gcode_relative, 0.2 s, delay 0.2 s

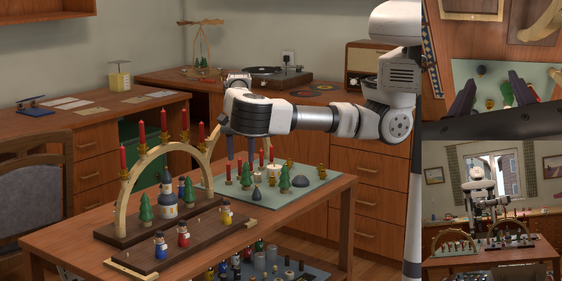R 674 -40 148, -1 1 -100, 100 9 -1, 55. Base. Camera -143 1484 706, 50 -82 -28, -86 -51 -3

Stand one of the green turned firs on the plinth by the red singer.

G91 G1 X13.0 Y-30.7 Z-9.1 A-0.2 B0.3 C-2.1 S54.7
